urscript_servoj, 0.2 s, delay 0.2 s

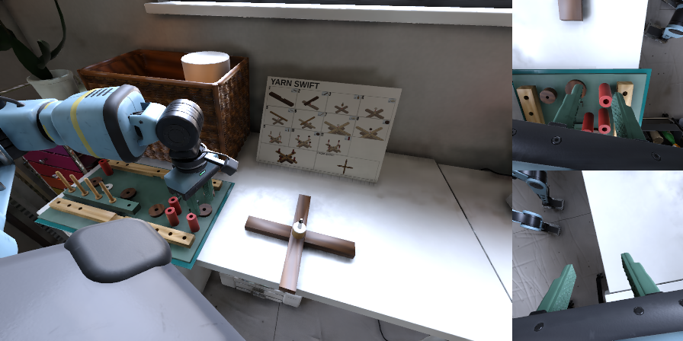R joints 111 44 -67 90 102 -97 -65, 539 -210 180, -14 33 -93, 92 39 0, 62. L joints 123 82 -94 131 89 -87 -31, 378 365 114, 1 -1 -100, -98 -17 0, 40. Torso joints 337. Base. Head 39 41. Camera 201 54 511, 58 48 -66, 64 -77 0
servoj([1.9401, 0.7643, -1.1731, 1.5737, 1.7744, -1.6938, -1.1400]) # right
rq_move(111) # right
servoj([2.1530, 1.4299, -1.6435, 2.2790, 1.5452, -1.5238, -0.5460]) # left
rq_move(163) # left
set_torso([0.337])
set_base([0.000, 0.000, 0.0000])
set_head([0.6884, 0.7221])

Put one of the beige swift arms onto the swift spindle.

servoj([2.0926, 1.7495, -1.6378, 2.3195, 1.5099, -1.4882, -0.7160]) # left
set_base([0.000, 0.000, -0.0001])
